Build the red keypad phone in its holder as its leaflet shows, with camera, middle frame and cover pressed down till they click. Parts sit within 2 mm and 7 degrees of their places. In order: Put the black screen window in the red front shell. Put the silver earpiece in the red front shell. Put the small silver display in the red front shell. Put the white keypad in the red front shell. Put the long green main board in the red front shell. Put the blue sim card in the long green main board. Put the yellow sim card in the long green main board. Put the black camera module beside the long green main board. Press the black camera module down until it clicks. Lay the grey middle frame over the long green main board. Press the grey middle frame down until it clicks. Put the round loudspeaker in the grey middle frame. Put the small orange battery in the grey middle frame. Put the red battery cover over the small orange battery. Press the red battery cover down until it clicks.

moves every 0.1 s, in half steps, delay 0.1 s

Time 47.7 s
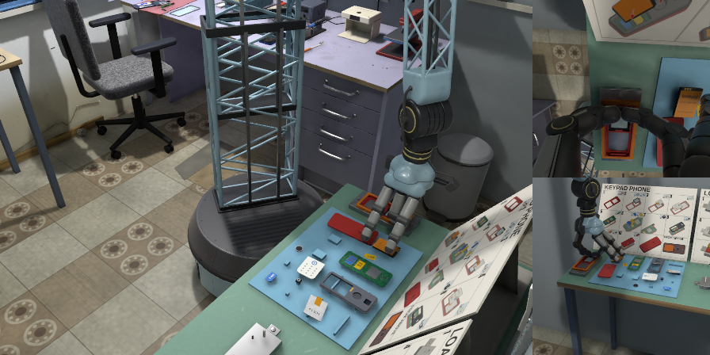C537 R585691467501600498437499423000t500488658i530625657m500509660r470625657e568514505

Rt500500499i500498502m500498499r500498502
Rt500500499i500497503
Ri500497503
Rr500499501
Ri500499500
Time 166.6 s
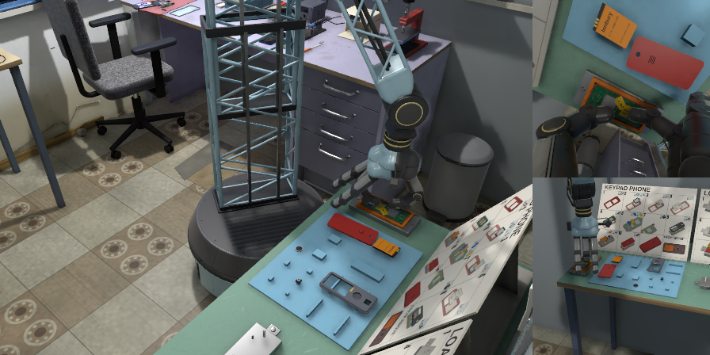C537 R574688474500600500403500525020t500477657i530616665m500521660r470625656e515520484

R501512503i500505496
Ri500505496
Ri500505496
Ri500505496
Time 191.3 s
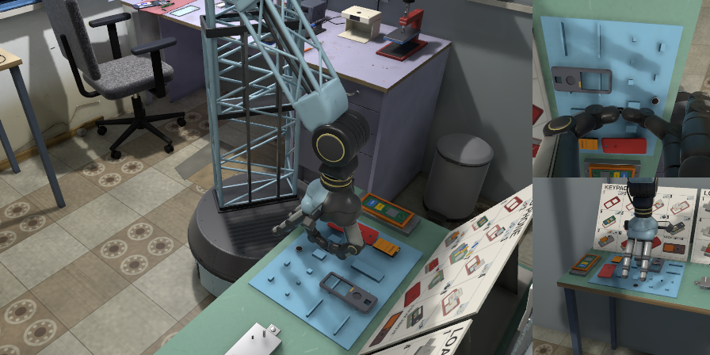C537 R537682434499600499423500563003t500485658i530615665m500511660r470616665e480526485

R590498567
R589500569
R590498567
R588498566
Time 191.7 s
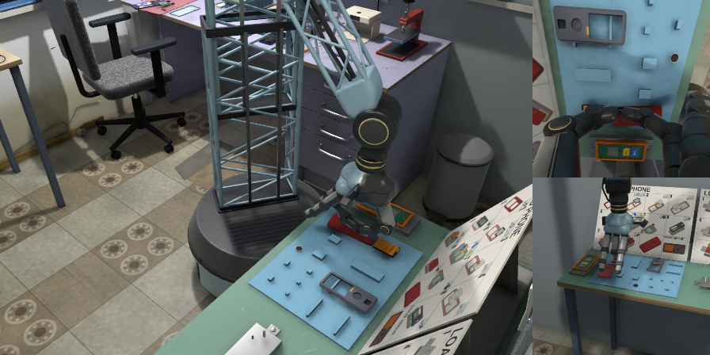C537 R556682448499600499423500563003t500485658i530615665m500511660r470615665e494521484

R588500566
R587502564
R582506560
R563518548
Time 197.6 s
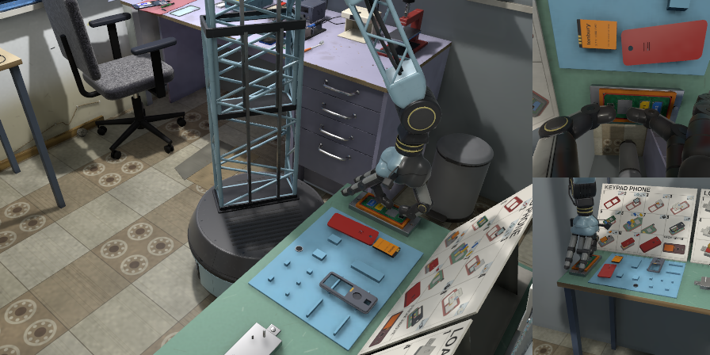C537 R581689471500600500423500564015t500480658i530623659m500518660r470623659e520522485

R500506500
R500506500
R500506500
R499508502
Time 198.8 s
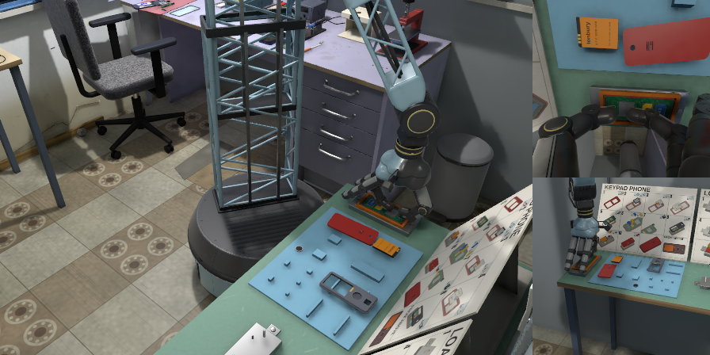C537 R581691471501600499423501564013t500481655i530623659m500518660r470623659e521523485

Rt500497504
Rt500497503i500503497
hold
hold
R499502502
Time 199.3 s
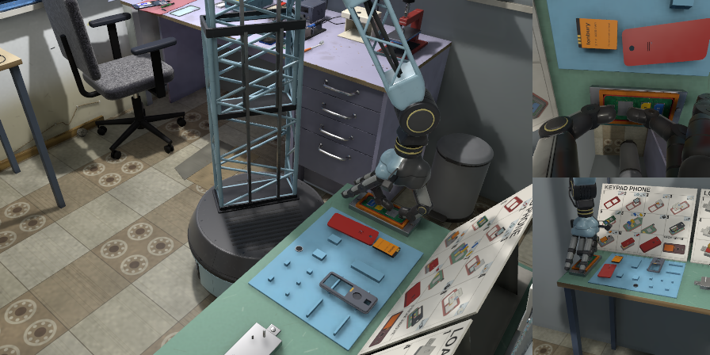C537 R581690471501600499423501564015t500480658i530622659m500518660r470623659e520523485

R499500502
R499498502
R499494502
R500490500
R500488500t500501499
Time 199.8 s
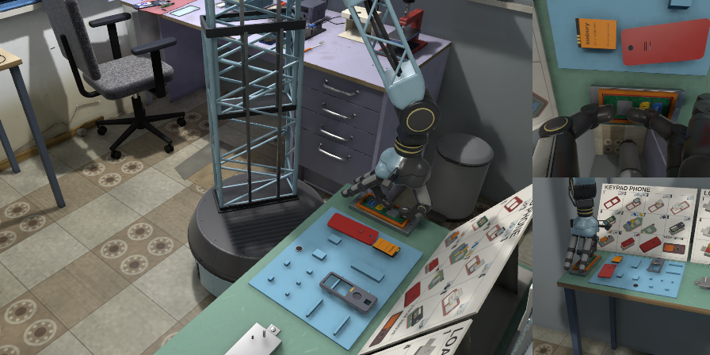C537 R581690471501600499423501564017t500478660i530622659m500518660r470623659e520523485

R500490500t500502498
hold
hold
hold
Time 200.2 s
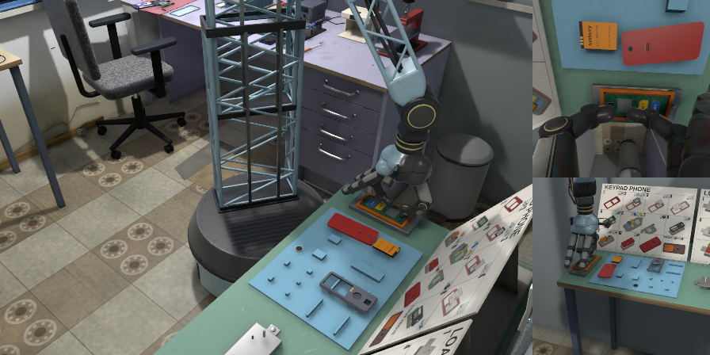C537 R581688471500600500423501564016t500479658i530622659m500518660r470623659e519521485

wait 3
R498488499502502501500
R498476495502506501500t500499500m500502500
R491468484500514500500t500495500m500505500
R483470472500524500500t500492500m500509500
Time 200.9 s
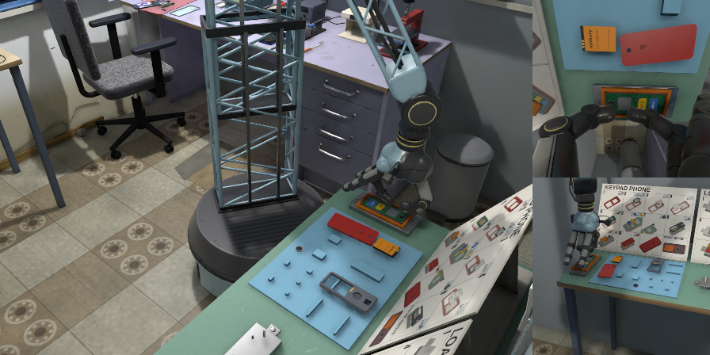C537 R580684470500600500426500568018t500478658i530622659m500520660r470623659e517518485

R477480461501532503500t500489500m500511500
R474492458502538501500t500488501m500512500
R471498452500538500500t500489502m500510502
R468500449500538500500
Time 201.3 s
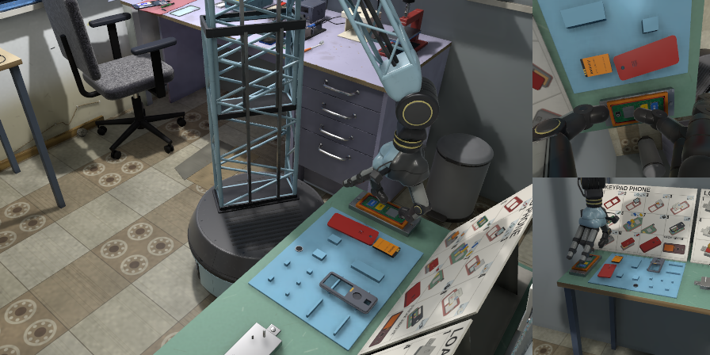C537 R576681462500600501443499582040t500468659i530622659m500531660r470623659e514517485

R467500446500538500500
R467500446500538500500
R466500444499538502500
R467500446499538502500
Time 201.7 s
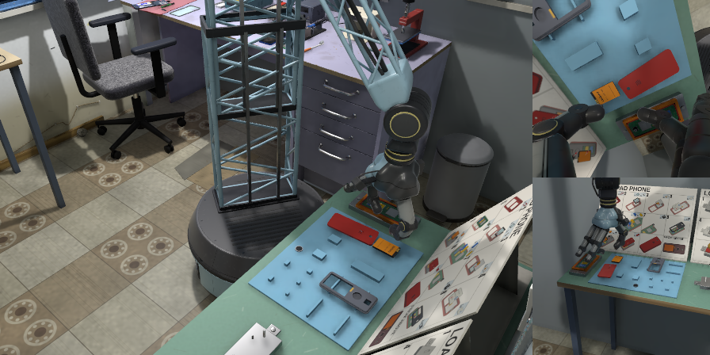C537 R569681451500600501468499595050t500462660i530622659m500535662r470623659e508519484

R469500447500538500500
R467500446498538499500
R467500446498538499500
R468500445499538502500
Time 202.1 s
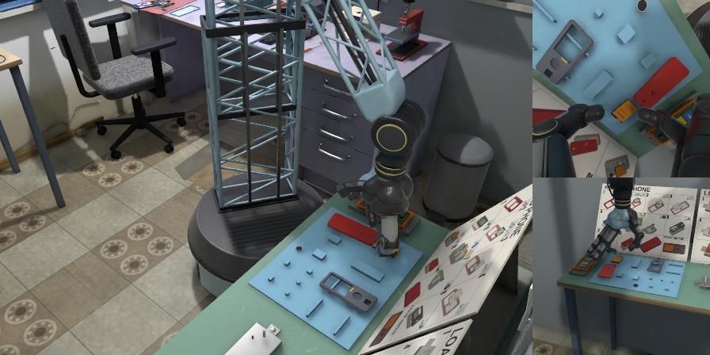C537 R561681438500600501500499600050t500462660i530622659m500535662r470623659e503523483

R470500445499536502500
R467500446500536500500
R467500446498538499500
R467500446497538501500
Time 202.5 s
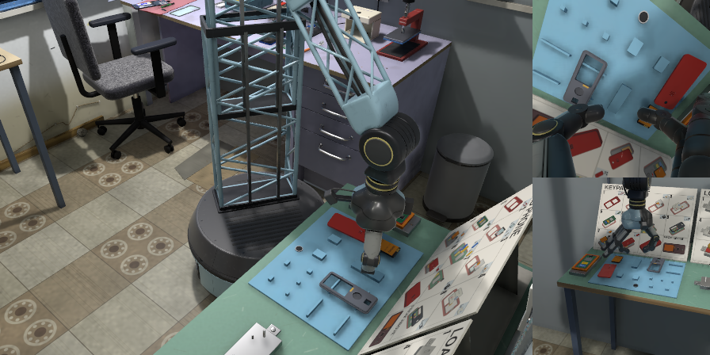C537 R555681428500600501524499597050t500462660i530622659m500535662r470623659e501526483

R471502448499538502500
R471508452500538500500
R472520457500536500500
R477528461497532501500
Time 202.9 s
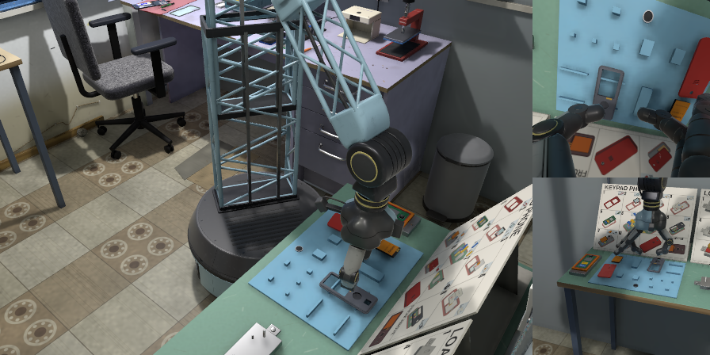C537 R549682417500600501550499586050t500462660i530622659m500535662r470623659e499531482

R484530475497524503500
R491526486497516503500
R496514494497508501500
hold
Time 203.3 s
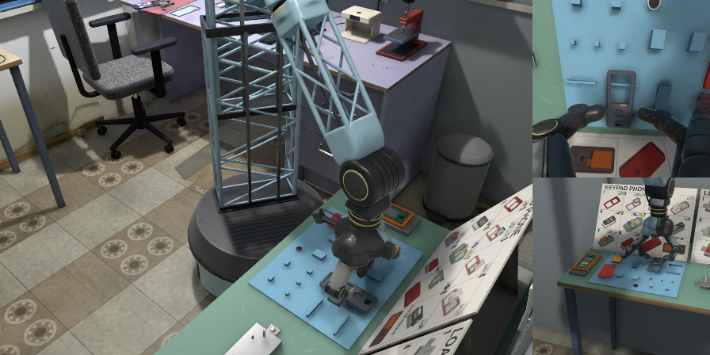C537 R546688412499600500563501577050t500462660i530622659m500535662r470623659e501538482

hold
hold
R500500500
hold
hold
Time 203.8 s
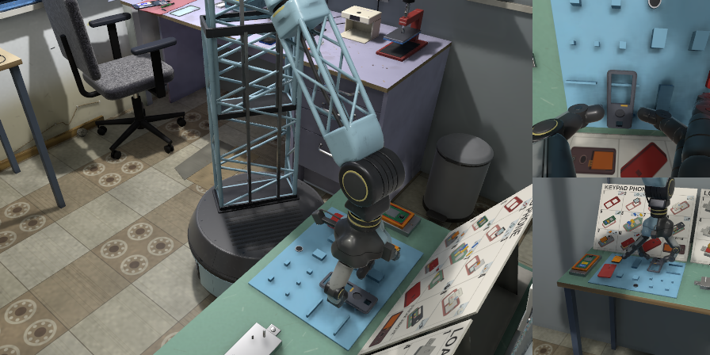C537 R546688412499600499564501577050t500462660i530622659m500535662r470623659e501538482

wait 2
R503512499502500501500
R503524497504500501500
R503528499
R502520501
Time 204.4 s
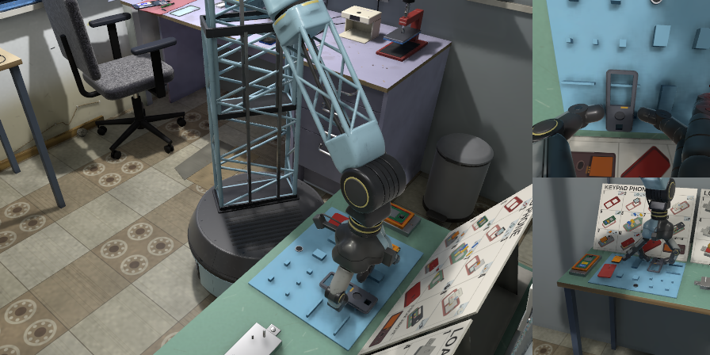C537 R546692412498600501564500577050t500462660i530622659m500535662r470623659e502543482

R500508500
hold
hold
Rt500502498i500502498m500499498r500502498
Rt500506498m500495498
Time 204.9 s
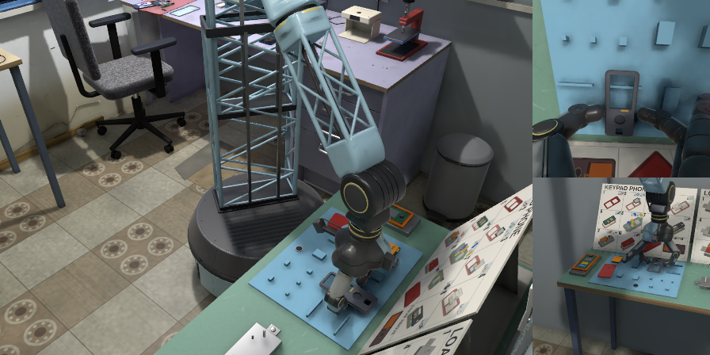C537 R546693412498600501564501577050t500462660i530622659m500535662r470623659e503544482

hold
Ri500503497r500502498
Rt500501499m500495500
Rt500497501m500498499
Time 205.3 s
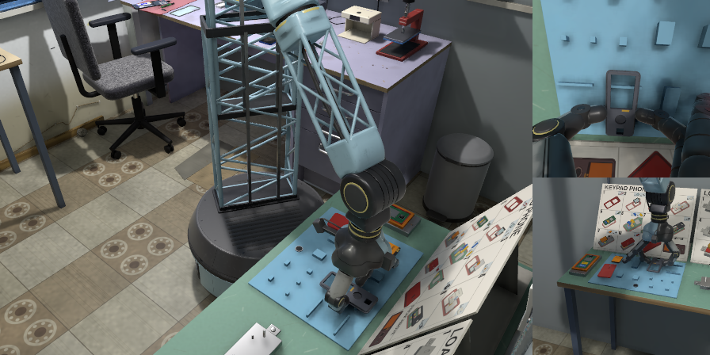C537 R546693412498600501564501577041t500467658i530621660m500531660r470622659e503544482

Rt500497501i500501499m500497499r500499500
Rt500500499i500499501m500495499r500498502
Rt500503498i500498502m500495499r500497502
Ri500498501r500499501
Rt500503499i500498501
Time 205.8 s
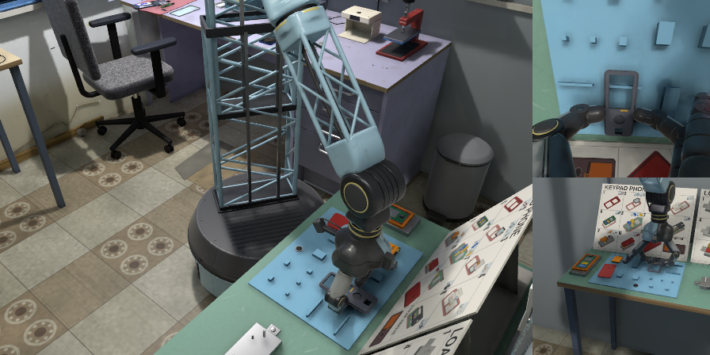C537 R546693412498600501564501577040t500465658i530619662m500528660r470618663e503544482

R500498500i500499501r500501499e502496501
R501486503i500495504e502482501
R502472505e500468500
R509454516i500499501r500498501e497444503
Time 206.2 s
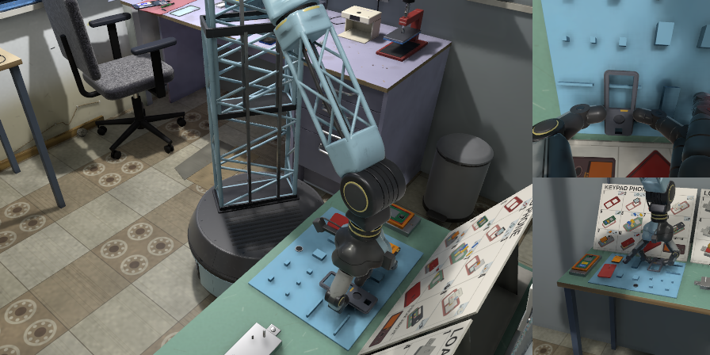C537 R546691412498600501564501577039t500466658i530615665m500528660r470616664e503541482

R517444532i500501499r500497502e501430503
R532456562e510424506
R544476586i500501499r500496503e522430509
R551492601503500499500i500499501e539440509
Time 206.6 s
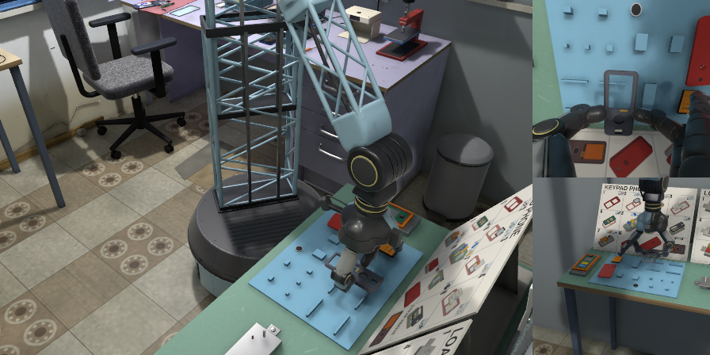C537 R551682421498600500564501577039t500466658i530614665m500528660r470614666e505526483

R551496601e543446510
R553498602
R550500603i500502499
R551500601
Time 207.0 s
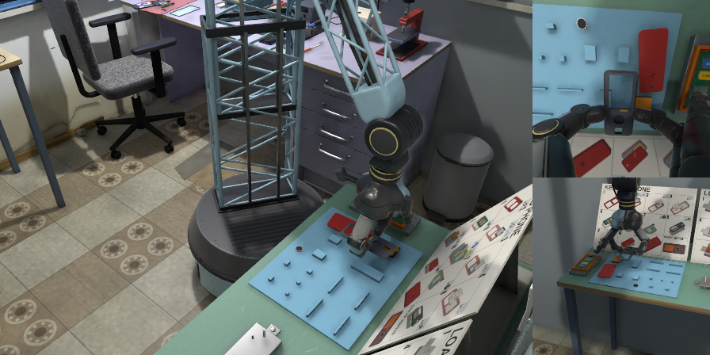C537 R561682440499600500564500577039t500466658i530614666m500528660r470611668e513517485

R551500601
R548502598500500500500
R546504593
R536516574
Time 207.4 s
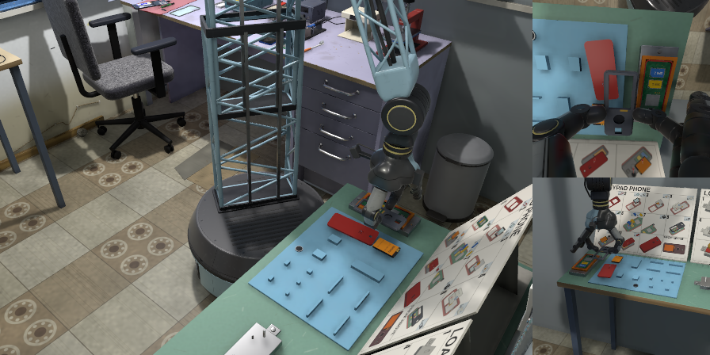C537 R571682461499600500564501577039t500466658i530615665m500528660r470611668e529509489

R525528551
R514536531
R507532520
R503520510
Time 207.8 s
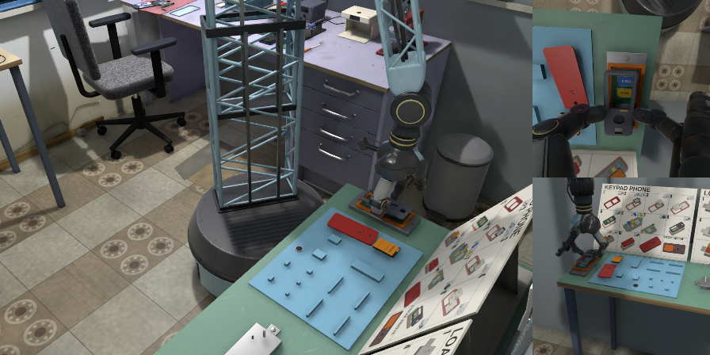C537 R577688474499600500564500577039t500466658i530615665m500528660r470611668e542511492

hold
hold
hold
hold
hold
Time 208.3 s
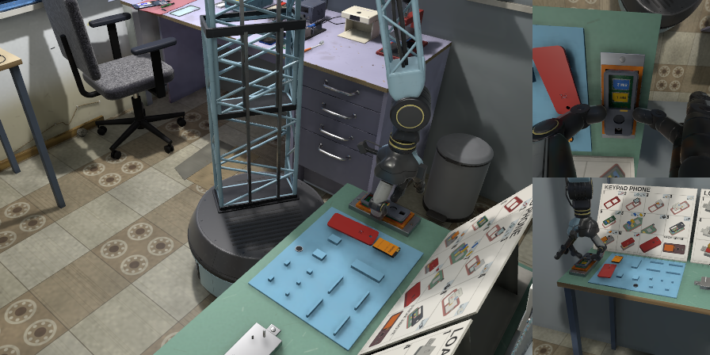C537 R577690474499600500564500577039t500466658i530615665m500528660r470611668e543512492

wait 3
R502502501
R504506500499500497500
R502508501
R500506500
hold
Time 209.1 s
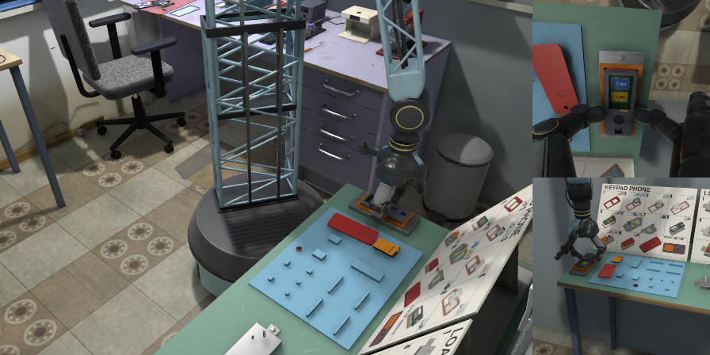C537 R578691474500600500564500577039t500466658i530615665m500528660r470611668e543513492

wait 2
Rt500501500i500501499m500498499
Rt500499500i500501500m500500501
Rm500501500
Ri500501499
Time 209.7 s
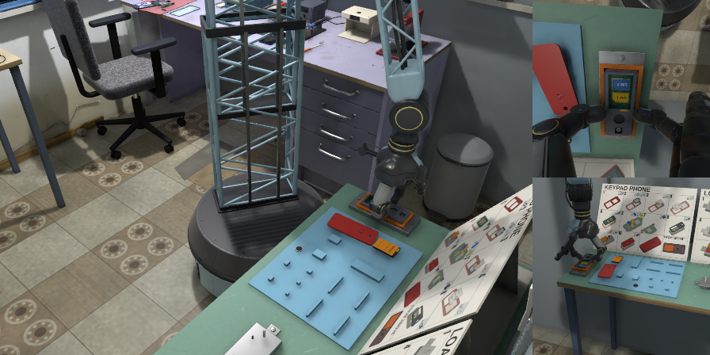C537 R578691474500600500564500577039t500466658i530614666m500528660r470611668e543513492

Rt500498500i500501500m500502500
Rt500498500m500502500
Rt500496500m500504500
Rt500498500i500502499m500504500r500504497
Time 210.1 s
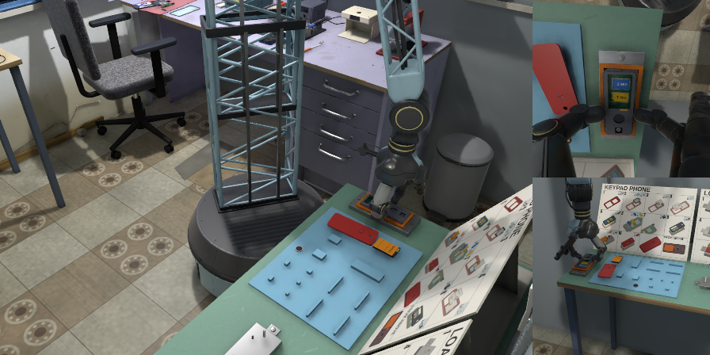C537 R578691474500600500564500577042t500464658i530615665m500529660r470611668e543513492

Rt500500499i500507495r500509493
Rt500501500m500502500r500511492
Rt500502500i500507494r500509492
Ri500505496r500506495
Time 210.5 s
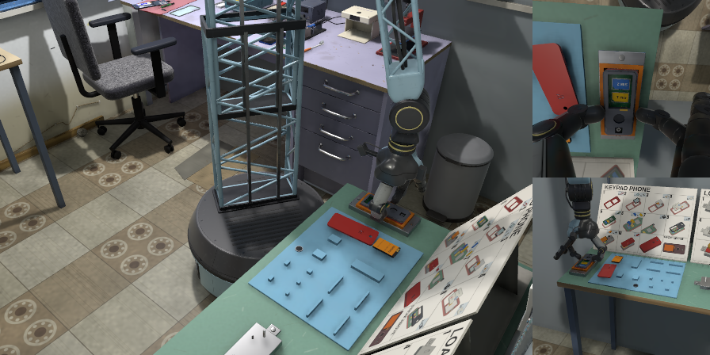C537 R578691474500600500564500577047t500463658i530620662m500533660r470620661e543513492

Rr500504497
hold
R500498500
R500492500i500501499
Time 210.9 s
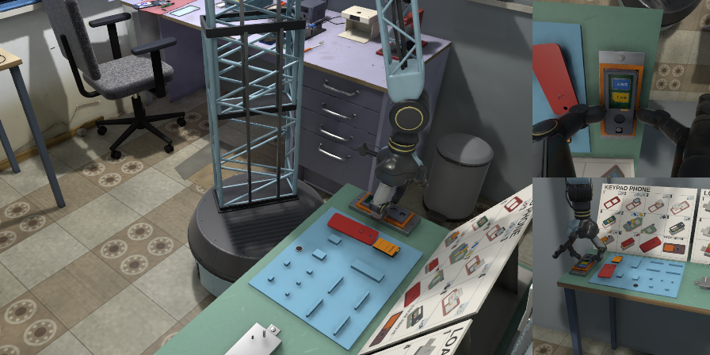C537 R578691474500600500564500577046t500464658i530624658m500533660r470625657e543513492

R497488501m500498500r500501499
R494490504t500504500m500495500
R489496506t500507500
Rt500509500m500495500
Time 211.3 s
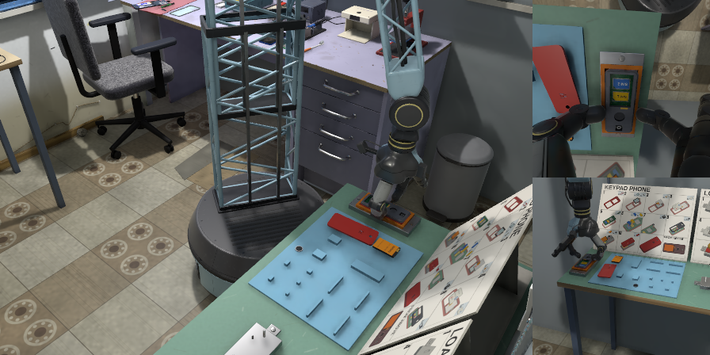C537 R577689475500600500564500577042t500466658i530624657m500531660r470623659e543511493

Rt500506500m500495500
R500500500m500495500
Rt500498500m500499500
Rt500500499i500496503m500497499r500499500
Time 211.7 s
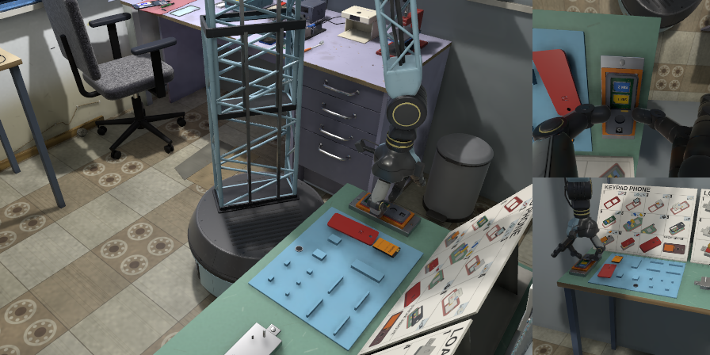C537 R576689475500600500564500577030t500472658i530624657m500526660r470623659e543511493

Rt500500499i500500499m500499500r500502498
Ri500501499
Rt500501500i500498502m500497499r500502498
Rt500502500i500502499m500500501r500504496
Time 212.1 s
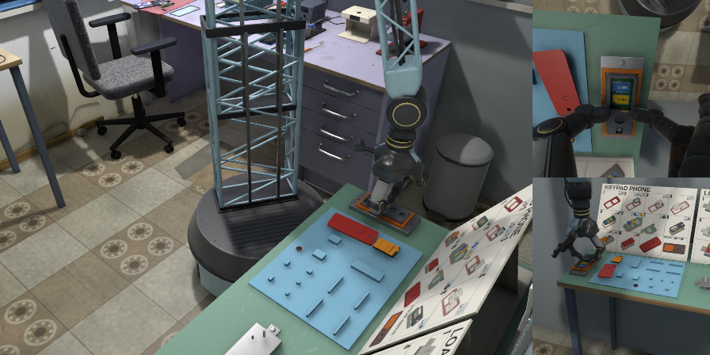C537 R576689475500600500564500577029t500472657i530623658m500524660r470621661e543511493

Rm500501500r500505496
Rt500501500r500505496
Rm500501500r500505496
hold
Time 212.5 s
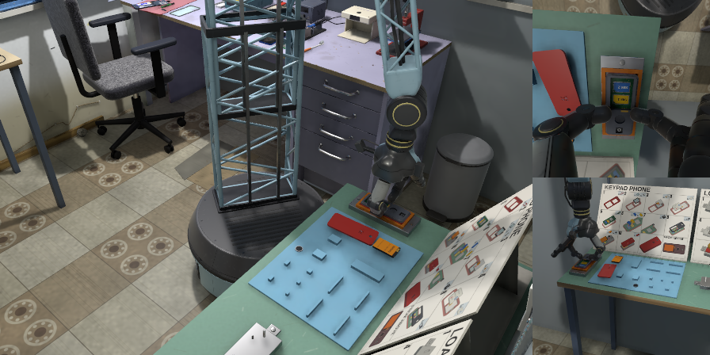C537 R576689475500600500564500577028t500473657i530625657m500524660r470624658e543511493

R500502500
R500506500
R500508500
R500506500
